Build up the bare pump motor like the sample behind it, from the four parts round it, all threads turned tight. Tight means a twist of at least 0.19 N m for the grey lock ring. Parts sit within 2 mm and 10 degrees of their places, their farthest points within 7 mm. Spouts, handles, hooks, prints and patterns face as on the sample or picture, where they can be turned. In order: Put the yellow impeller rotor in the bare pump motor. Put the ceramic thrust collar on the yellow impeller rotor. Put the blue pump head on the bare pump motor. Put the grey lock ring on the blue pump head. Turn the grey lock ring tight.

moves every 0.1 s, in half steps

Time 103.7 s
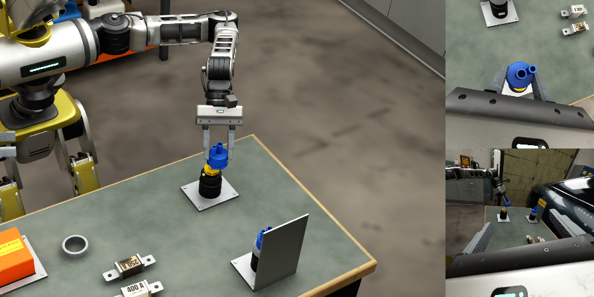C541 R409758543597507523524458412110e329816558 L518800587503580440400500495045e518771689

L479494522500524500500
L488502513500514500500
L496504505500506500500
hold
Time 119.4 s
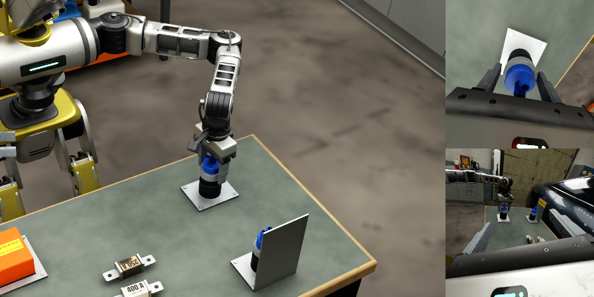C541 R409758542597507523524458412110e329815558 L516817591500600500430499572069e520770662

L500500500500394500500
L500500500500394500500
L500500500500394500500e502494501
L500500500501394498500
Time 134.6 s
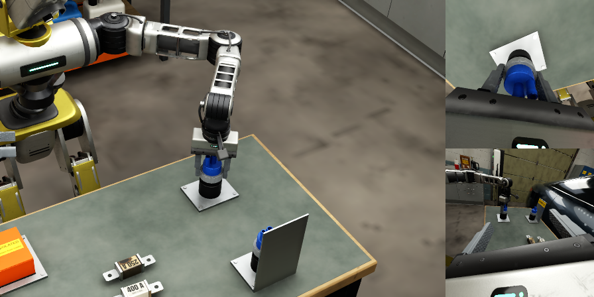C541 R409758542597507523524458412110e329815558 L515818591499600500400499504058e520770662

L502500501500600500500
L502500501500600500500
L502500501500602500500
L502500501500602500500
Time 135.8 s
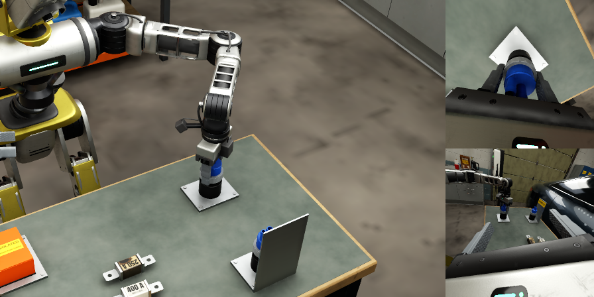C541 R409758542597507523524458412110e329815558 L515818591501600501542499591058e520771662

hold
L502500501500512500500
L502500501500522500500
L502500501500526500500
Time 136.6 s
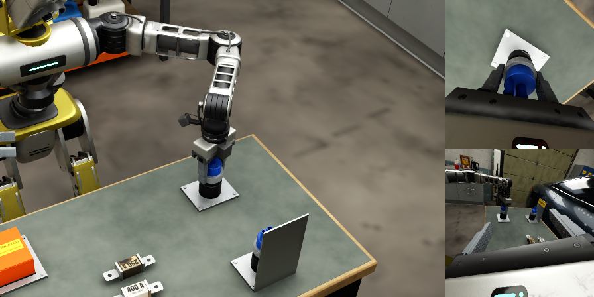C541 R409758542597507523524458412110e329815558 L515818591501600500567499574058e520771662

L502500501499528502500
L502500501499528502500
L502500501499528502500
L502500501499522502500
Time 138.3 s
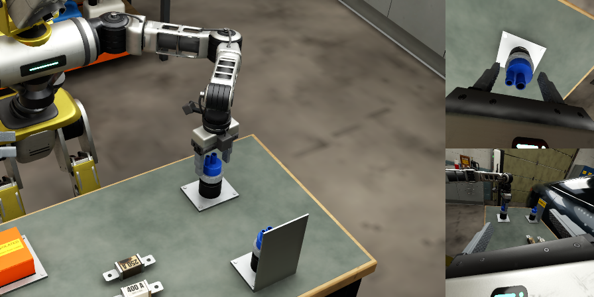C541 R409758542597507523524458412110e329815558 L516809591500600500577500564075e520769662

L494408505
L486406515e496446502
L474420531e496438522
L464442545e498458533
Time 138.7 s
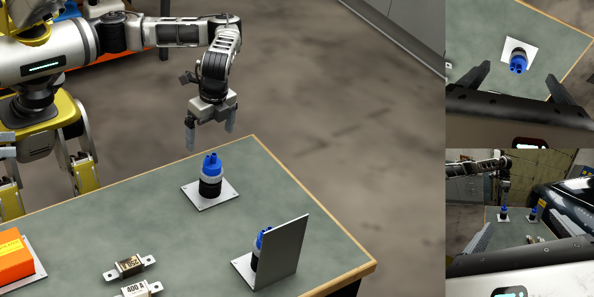C541 R409758542597507523524458412110e329815558 L511790596501600499577500564110e519758663

L469466539e500482527
L479482524e498486519
L490492510
L498498503
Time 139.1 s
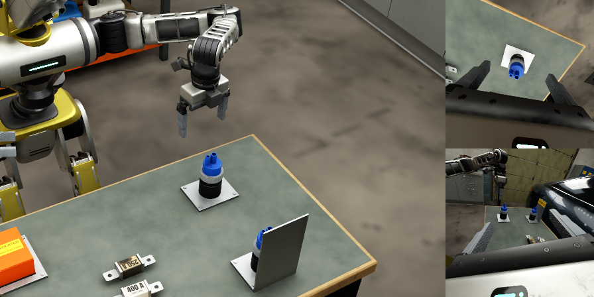C541 R409758543597507523524458412110e329815558 L507787600501600500577500564110e519755668

hold
hold
hold
hold
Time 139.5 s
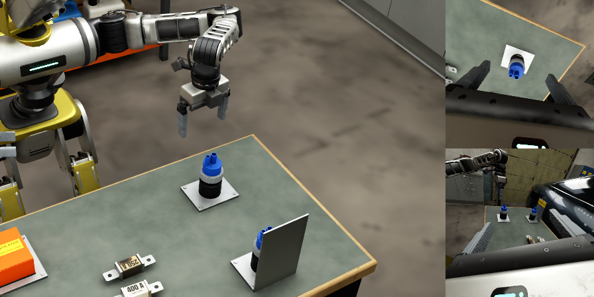C541 R409758543597507523524458412110e329815558 L507787600500600500577500564110e519755668

hold
hold
hold
hold
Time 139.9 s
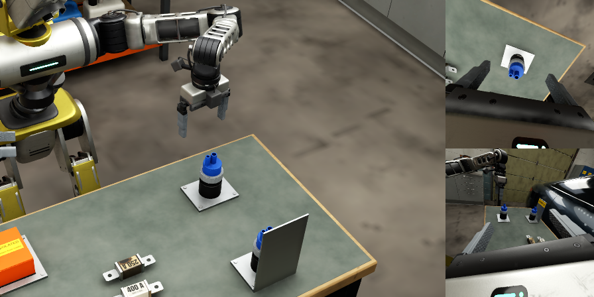C541 R409758542597507523524458412110e329815558 L507787600500600500577500564110e519755668

done
